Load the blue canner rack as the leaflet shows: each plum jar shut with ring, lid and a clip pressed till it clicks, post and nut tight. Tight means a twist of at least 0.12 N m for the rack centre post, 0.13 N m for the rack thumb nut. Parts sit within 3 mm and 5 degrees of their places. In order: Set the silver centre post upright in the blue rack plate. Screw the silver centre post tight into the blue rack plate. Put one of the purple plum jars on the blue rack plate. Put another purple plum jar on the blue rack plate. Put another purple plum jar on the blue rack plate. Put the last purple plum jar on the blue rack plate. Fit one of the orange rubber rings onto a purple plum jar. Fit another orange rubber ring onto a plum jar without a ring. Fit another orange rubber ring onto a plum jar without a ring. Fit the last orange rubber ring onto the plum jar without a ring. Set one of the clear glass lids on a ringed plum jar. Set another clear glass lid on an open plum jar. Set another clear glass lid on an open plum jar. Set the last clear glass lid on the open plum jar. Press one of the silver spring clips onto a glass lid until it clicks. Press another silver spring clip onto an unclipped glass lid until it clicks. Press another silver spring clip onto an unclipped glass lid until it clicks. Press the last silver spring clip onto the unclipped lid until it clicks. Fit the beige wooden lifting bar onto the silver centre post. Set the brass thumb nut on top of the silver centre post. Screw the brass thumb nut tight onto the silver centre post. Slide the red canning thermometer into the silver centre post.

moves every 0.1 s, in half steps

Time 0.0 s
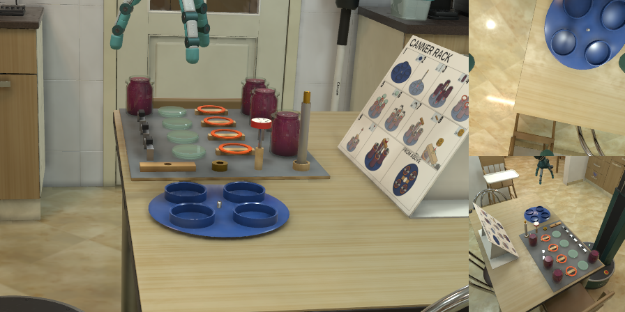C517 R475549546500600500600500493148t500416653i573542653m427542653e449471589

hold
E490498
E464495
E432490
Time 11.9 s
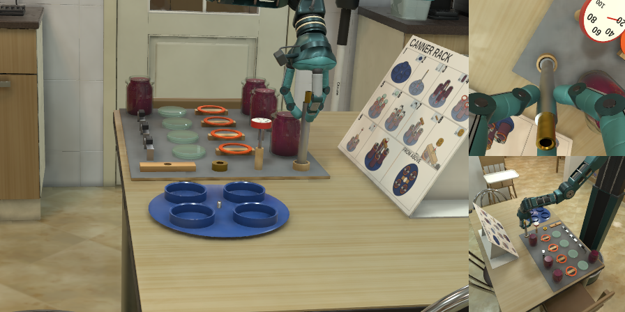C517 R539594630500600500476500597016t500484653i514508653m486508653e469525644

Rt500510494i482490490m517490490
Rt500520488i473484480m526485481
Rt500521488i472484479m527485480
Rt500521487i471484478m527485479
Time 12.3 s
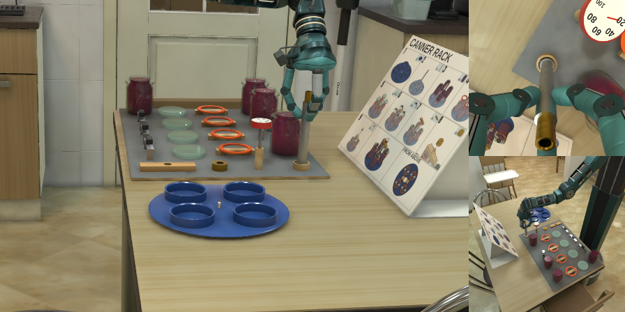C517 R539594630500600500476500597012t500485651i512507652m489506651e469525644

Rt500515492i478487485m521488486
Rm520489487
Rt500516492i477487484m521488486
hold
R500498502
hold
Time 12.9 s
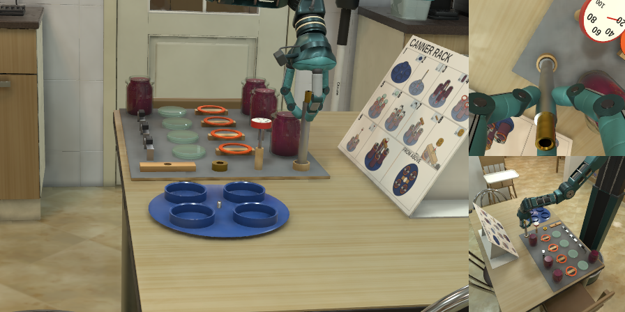C517 R539594630500600500476500597012t500484651i512507652m489506651e469525644

R500498500
hold
R500496500
R500490500
R498474500
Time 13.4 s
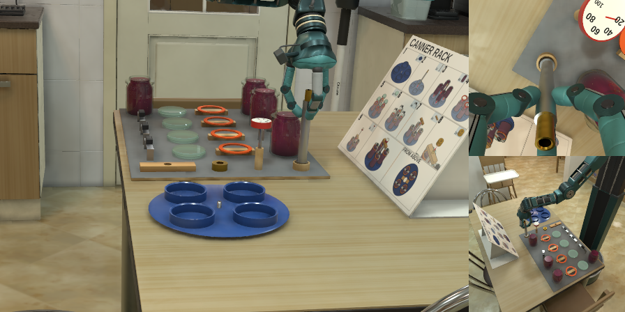C517 R539593630500600500476500597012t500484651i512507652m489506651e469525644

R498452498
R492444487t500516492i478487485m520489487
R483450473t500518490i475485482m523487484
R467466453t500520488i472484479m526486481
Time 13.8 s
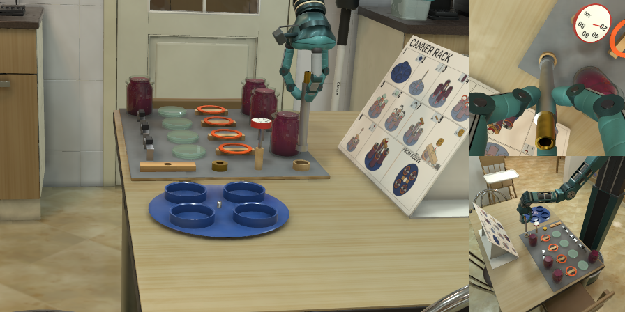C517 R537583627501600500476500597012t500484651i512507652m489506651e466528643

R454482429t500523486i470482476m528484478
R440494409i470482476
R430498397i469482475m529484477
R425500390m529484477
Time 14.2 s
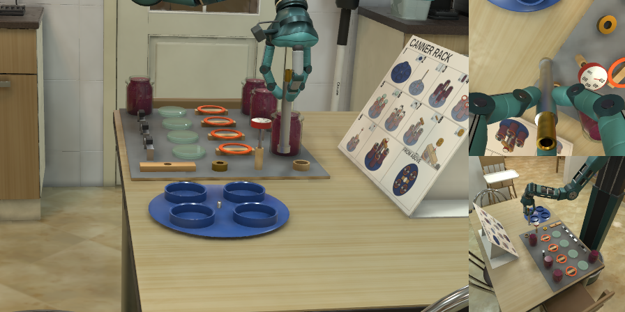C517 R525580609501600500476500597011t500485651i512507652m489506651e456534636

R424500386
R426496388
R429492391
R435490400
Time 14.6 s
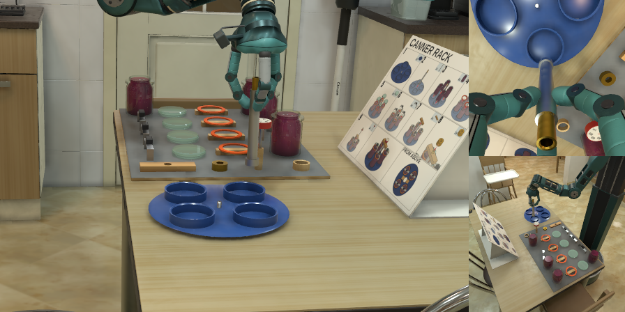C517 R509579585501600500476500597011t500485651i512507652m489506651e446539627

R442490415
R455488435
R470490457
R483492477
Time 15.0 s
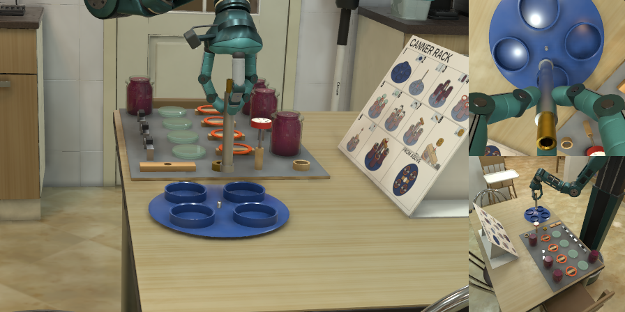C517 R499577570501600500476500597011t500485651i512507652m489506651e442539622

R494496491i469481474m529484477
R500498498
hold
hold
hold
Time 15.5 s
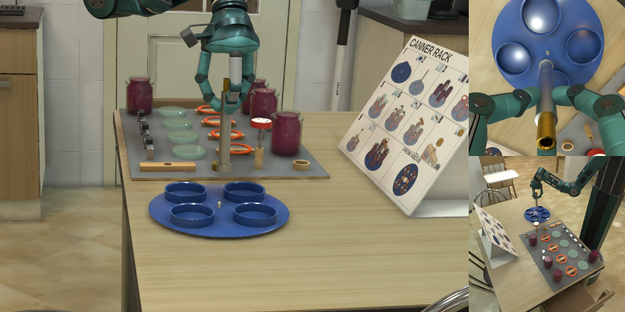C517 R498577569500600500476500597011t500485651i512507652m489506651e442539622

Ri469481474m529485477e498492500
Ri469481474m529485477
Ri469481474m529485477e498488500
Ri469481473m529485477
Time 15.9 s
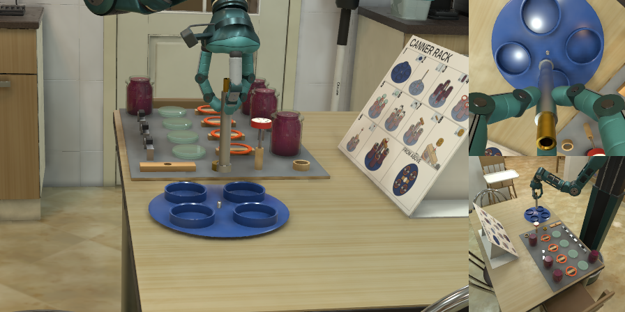C517 R498577569500600500476500597011t500485651i512507652m489506651e441537622

Ri469481473m529485477
Ri469481473m530485477
Rt501523486i469481474m530484477
Ri468480473m530484476
R498506500i468480473m530484477
R496520499t501523486i469480473m530484477
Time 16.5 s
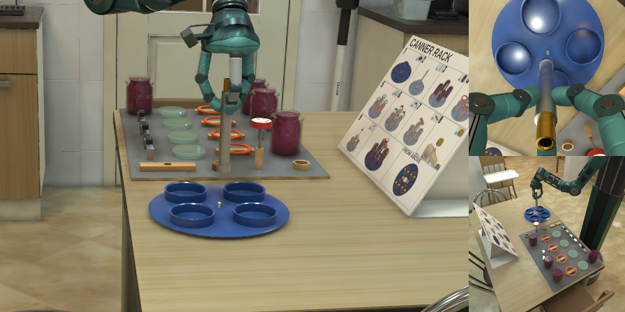C517 R498577569500600500476500597011t500485651i512507651m489506651e441537622

R493536497t501523486i469480473m530485477
R496546499t501523486i469480473m530485477
R500548500t501523486i469480473m530485477
R500540500500500500500t501523486i469480473m530485477
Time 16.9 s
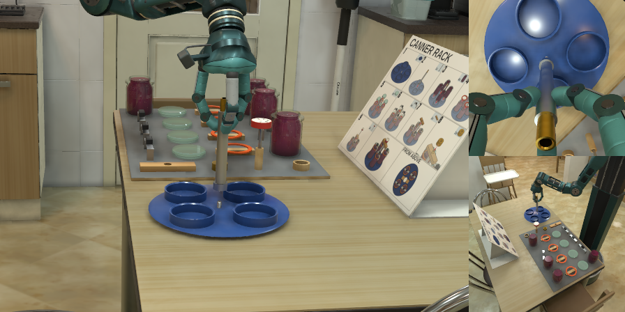C517 R497587569500600500476500597011t500485651i512507651m489506651e439538623

R500528500t501523486i469480473m530485477
R500518500t501523486i469480473m530485477
R500512500t501523486i469480473m530485477
R500508502t501523486i469480473m530485477
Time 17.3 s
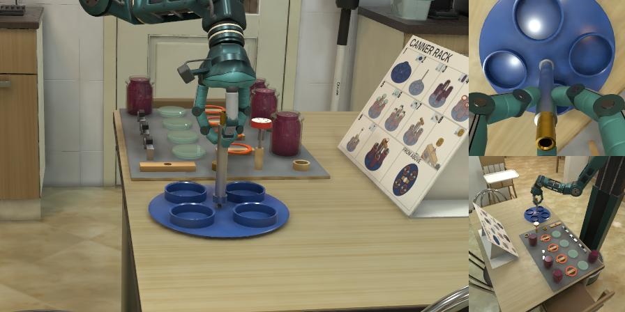C517 R497591569500600500476500597011t500485651i512507651m489506651e439538623

R503506504t501523486i469480473m530485477
R503504504t501523486i469480473m530485477
R502502502t501523486i469480473m530485477
Rt501523486i469480473m530485477
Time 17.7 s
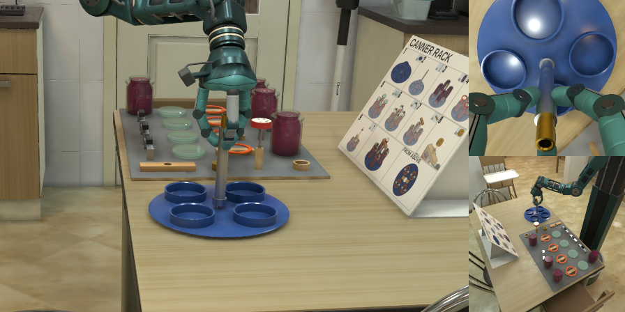C517 R498593569500600500476500597011t500485651i512507651m489506651e439538624

R500500500t501523486i469480473m530485477
Rt501523486i469480473m530485477
Rt501523486i469480473m530485477
R500500500500508500500t501521488i472482477m527487480
R500500500500524500500t501518490i474483480m525488483
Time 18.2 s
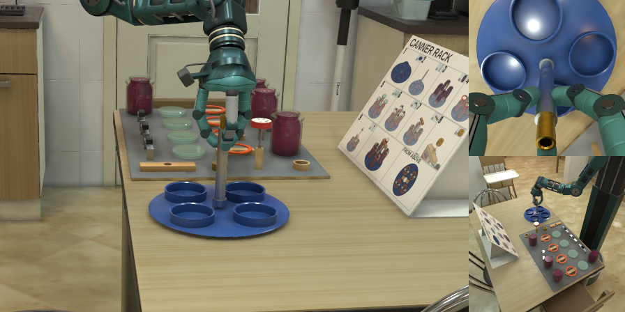C517 R497593569500600500480500598011t500485651i512507651m489506651e439538623

R502498502500546500500t501517491i476484482m522490486
R502498502500568500500t501516492i477484484m521490487
R505498503500586500500t501515492i478485484m520491487
R503498504500600500500t501514492i479485485m519491488
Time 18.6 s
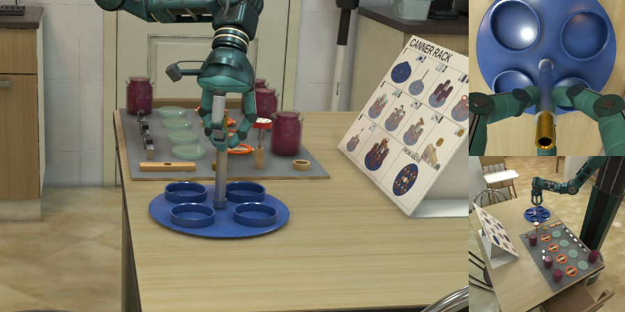C517 R498593569500600500533500594012t500484652i512507652m489506651e446535621

R503498504500610500500t501514493i480486486m518492489
R503498504500612502500t501514493i481486486m518492490
R503498504502608502500t501515493i481486487m518492490
R501498504502598502500t501515493i481486487m518492490
